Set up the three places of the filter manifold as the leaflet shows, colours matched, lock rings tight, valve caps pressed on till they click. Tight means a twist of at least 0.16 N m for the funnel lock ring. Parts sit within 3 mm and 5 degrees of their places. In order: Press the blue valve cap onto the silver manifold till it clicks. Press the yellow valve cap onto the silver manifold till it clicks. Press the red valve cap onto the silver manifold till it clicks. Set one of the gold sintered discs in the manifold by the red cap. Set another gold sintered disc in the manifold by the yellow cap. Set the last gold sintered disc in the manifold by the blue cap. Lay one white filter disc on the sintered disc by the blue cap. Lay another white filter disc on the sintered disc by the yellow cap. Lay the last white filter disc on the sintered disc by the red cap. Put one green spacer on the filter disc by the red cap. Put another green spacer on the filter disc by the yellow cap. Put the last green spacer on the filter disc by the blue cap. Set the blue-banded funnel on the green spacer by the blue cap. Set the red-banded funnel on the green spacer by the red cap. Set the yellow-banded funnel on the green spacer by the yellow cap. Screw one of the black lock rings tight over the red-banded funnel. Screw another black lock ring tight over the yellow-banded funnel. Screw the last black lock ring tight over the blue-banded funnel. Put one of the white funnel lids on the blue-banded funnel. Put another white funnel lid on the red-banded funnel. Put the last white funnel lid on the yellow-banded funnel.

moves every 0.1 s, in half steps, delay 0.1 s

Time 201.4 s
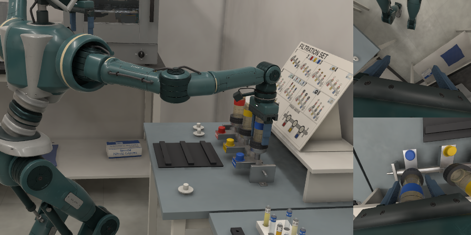C519 R572626571499600502473498596066e503577542 L406568699500600500428500569110e336530721

hold
hold
R500500500500518500500
R500500500500546500500
R500500500500576500500
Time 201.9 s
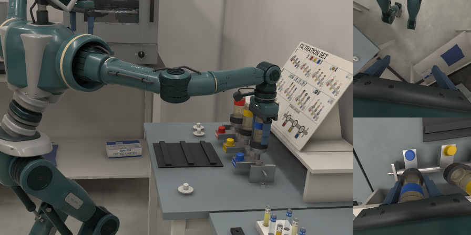C519 R572626571499600502482498598058e503577542 L406568699500600500428500569110e336530721

R500500500500596500500e500494500 Le498500499
R500500500500606500500
R500500500500610500500
R500500500500612500500
R500500500500610500500
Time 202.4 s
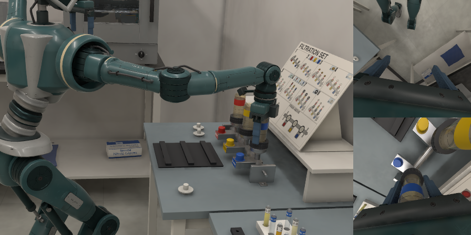C519 R572626571499600501567499574058e503577541 L406568699500600500428500569110e336530721

R500500500500612500500
R500500500500612500500
R500500500500610500500
R500500500500610500500
R500500500500610500500
